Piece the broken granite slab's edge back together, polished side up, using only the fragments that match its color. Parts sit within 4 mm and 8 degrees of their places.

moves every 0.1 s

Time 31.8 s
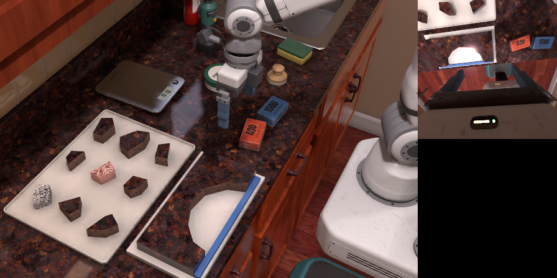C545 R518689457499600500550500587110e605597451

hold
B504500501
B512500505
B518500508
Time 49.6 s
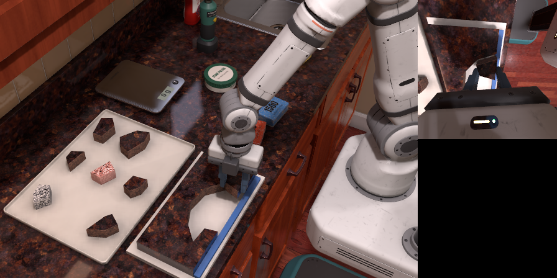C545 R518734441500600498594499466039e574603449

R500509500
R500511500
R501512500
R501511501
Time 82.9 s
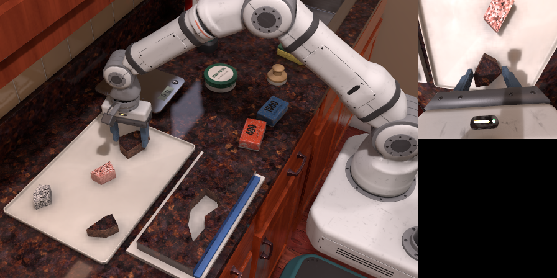C545 R454742483499600500403499525066e531633468

R501496500500500500490
R500491500
R500480500500501500500
R501471499500502501500
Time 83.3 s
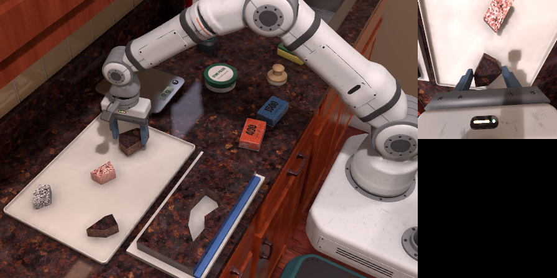C545 R454738483499600500403499526066e533631468

R505468495500508500500
R509473491500515500500
R515483485500526500500
R521492480500535500500
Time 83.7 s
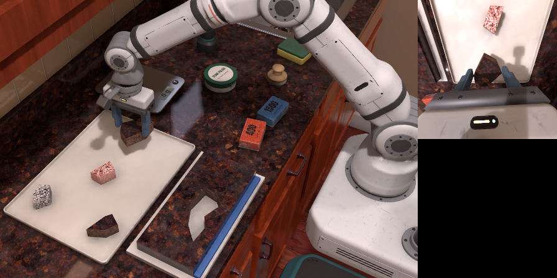C545 R457727479498600500412498547066e539624466

R523497477500539500500
R524499476500541500500
R524499476500542500500
R524498476500542500500
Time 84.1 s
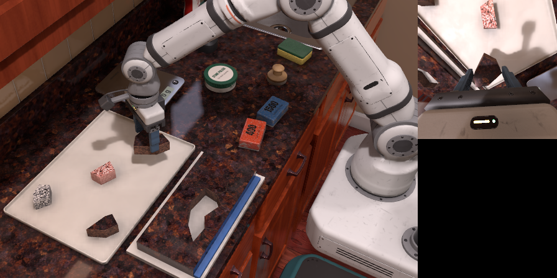C545 R467727469498600501454498589066e546618461

R524498476500542500500
R524499476500542500500
R524499476499542500500
R524499476499542500500
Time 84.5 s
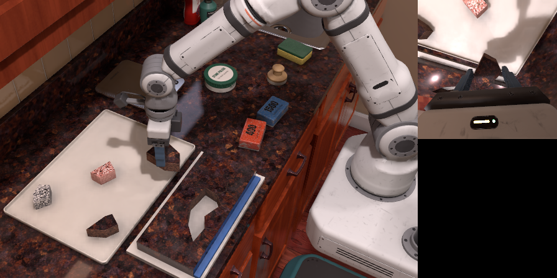C545 R477727458498600501514499599066e553613456

R524499476499542500500
R524498476500542500500
R524498476500541500500
R524499476499541500500
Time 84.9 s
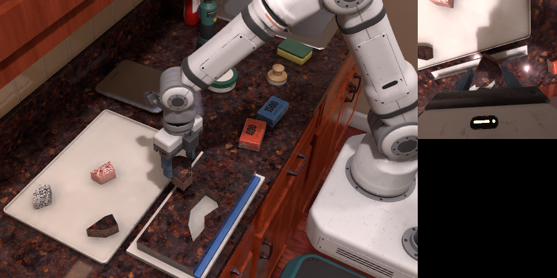C545 R486727449498600501563500577066e560609451

R524499476499542500500
R524499476499542500500
R522499477499540500500
R520500480499536500500
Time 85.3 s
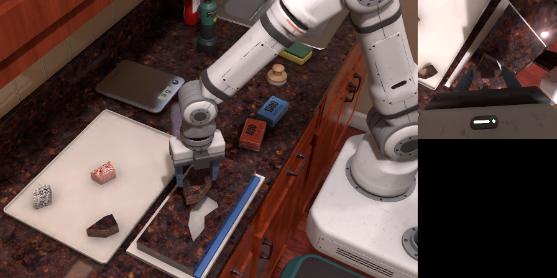C545 R498727438499600500598501520066e566606448

R514504486499526500500
R509508491499516500500
R504508496
R501506499500502500500
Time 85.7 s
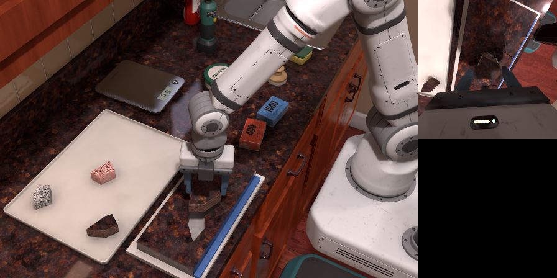C545 R502730433499600499600501493066e567605446

hold
R500500500
hold
hold
R501503500
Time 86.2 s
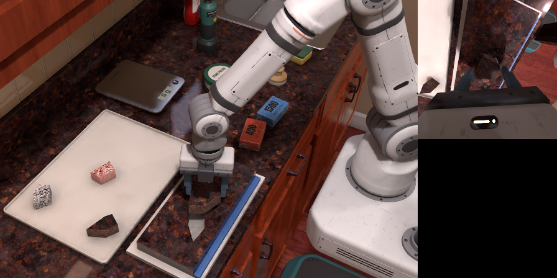C545 R502731433498600500600501493066e566606446

R501507500
R501509500
R500509500
R500510500
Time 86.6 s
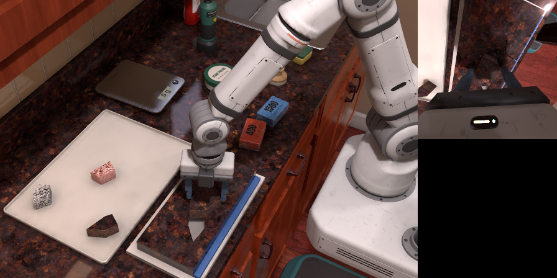C545 R502735433499600500600501493066e564607446

R500511500
R500508500500501500500
R501504501
R501501501
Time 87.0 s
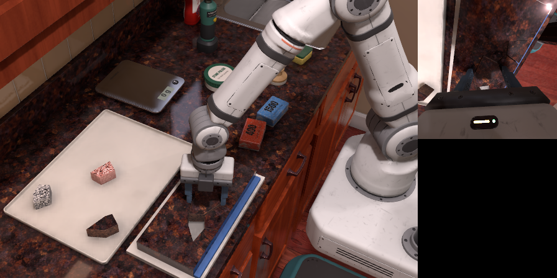C545 R502739433499600500600501492066e561608445

R500501501
hold
hold
R500501501500500500514
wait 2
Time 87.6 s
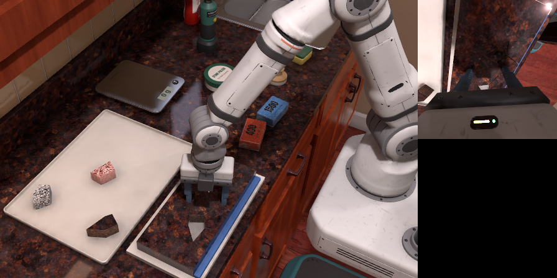C545 R502739434499600499600501492074e561609445

hold
R502500500
R501496500
R498491499
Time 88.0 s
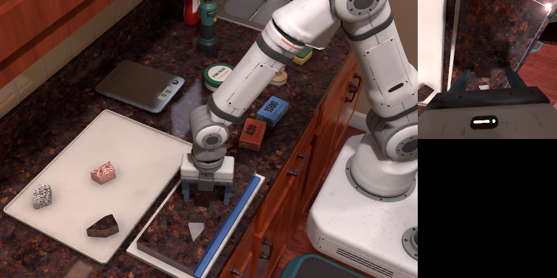C545 R502738434499600500600501492080e561608445

R493486498500498500500
R483486495500495500500
R467491490500490500500
R454497486500486500500
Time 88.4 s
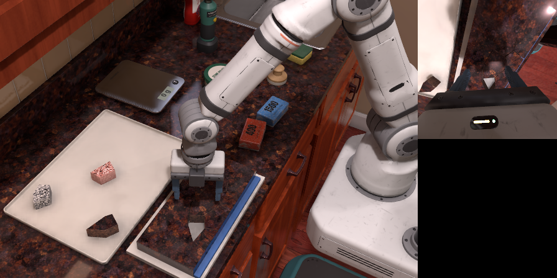C545 R495733431499600500600501500080e560609445

R445500484500484500500
R441500483500483500500
R439500483500482500500
R440501482500482501500
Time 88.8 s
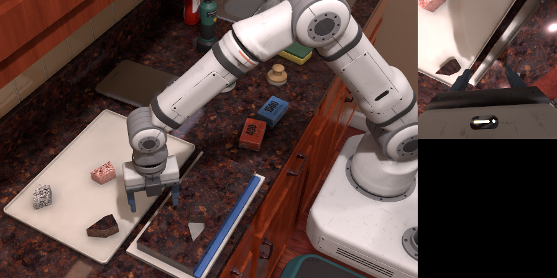C545 R470733424500600500597500525080e544620441

R442501483500483501500
R447503484500484501500
R459508488500487500500
R473511492500492500500
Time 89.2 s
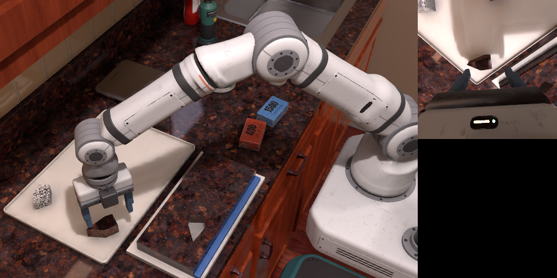C545 R450734418500600500589500545080e530635437

R487509496500496501500
R496506499
hold
R500501500
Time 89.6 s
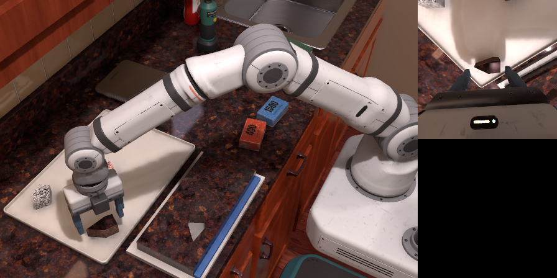C545 R445738417499600500587500550080e527640436

hold
hold
R500502501
R500504501
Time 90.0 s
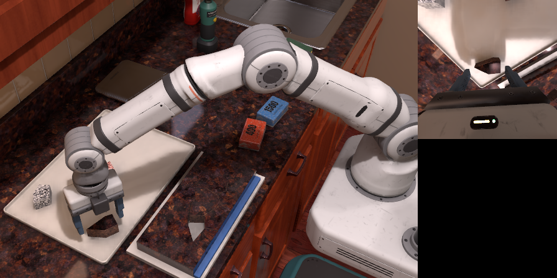C545 R445738417499600500587501549080e527640436

R500506501499501500500
R500507500
R500507500
R500505500
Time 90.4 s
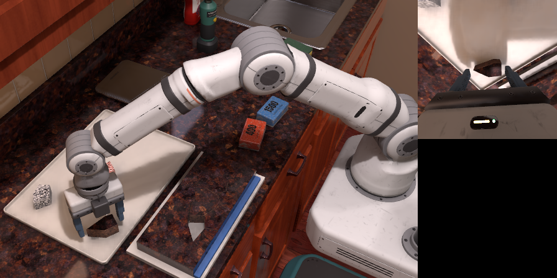C545 R445741417499600499587501549080e526641436

hold
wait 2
R500500500500500500460
R501500500500500500460
R501500500500500500460
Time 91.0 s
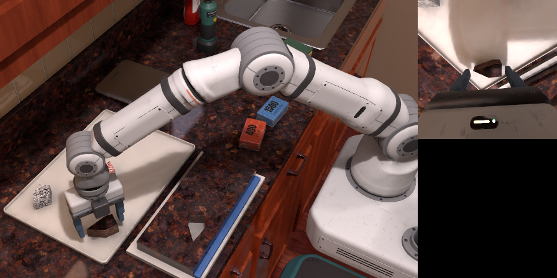C545 R445742417499600499587501549078e526641436

R500499500500500500460
R500499500500500500460
R500500500500500500490
R500498500500500500490
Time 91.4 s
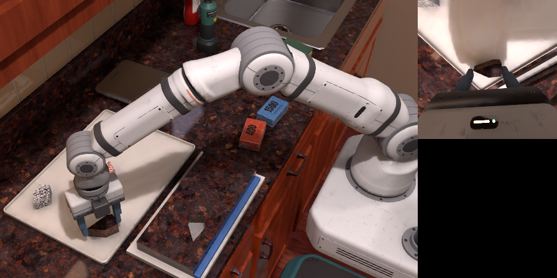C545 R445742417499600499587501549065e526641436

R500494500500500500490
R500486500
R501475500500499500500
R506469499500496500500
